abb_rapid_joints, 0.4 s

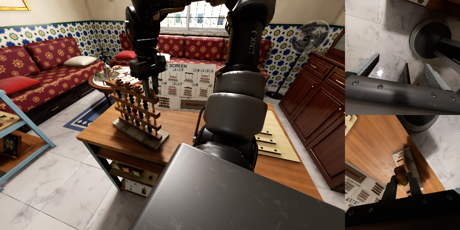R joints -6 136 28 125 -72 46 162, 352 -398 1062, 0 0 -100, 25 97 0, 27. L joints 140 8 -122 129 -42 25 130, 376 87 932, 0 0 -100, -97 -22 0, 110. Torso joints 590. Base. Head -62 40. Camera 90 -75 1296, 36 -68 -64, -88 -47 0
T_ROB_R: MoveAbsJ [-5.7,135.8,28.2,125.5,-72.0,46.1,161.8], vmax, fine, tool0;
T_ROB_R: g_MoveTo 27.1;
T_ROB_L: MoveAbsJ [139.9,8.0,-122.4,128.9,-41.7,25.2,130.3], vmax, fine, tool0;
T_ROB_L: g_MoveTo 110.0;
Set_torso [590.2];
Set_base [0.0,0.0,0.0];
Set_head [-61.7,39.9];

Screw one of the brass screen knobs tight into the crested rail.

T_ROB_R: MoveAbsJ [-5.5,136.0,27.7,125.5,-71.5,46.1,150.6], vmax, fine, tool0;
T_ROB_R: g_MoveTo 42.1;
Set_head [-61.6,39.9];
